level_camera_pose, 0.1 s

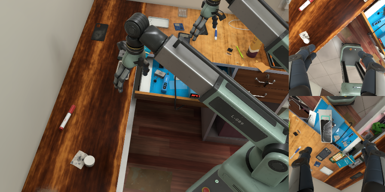R 347 810 1099, 0 100 0, -77 0 -64, 126, tips 0 -75 146, 12 74 147, -12 74 147. L 26 793 749, 0 100 0, 76 0 65, 110, tips 0 64 146, 12 -63 147, -12 -63 147. Camera 1086, 7 76 65, 100 -9 0
R587702525500600500423500436126t500500500i500500500m500500500 L507698437500600500576500565110t500500500i500500500m500500500

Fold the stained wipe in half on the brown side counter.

L498707429500600500571500571094t500494500i500511500m500511500
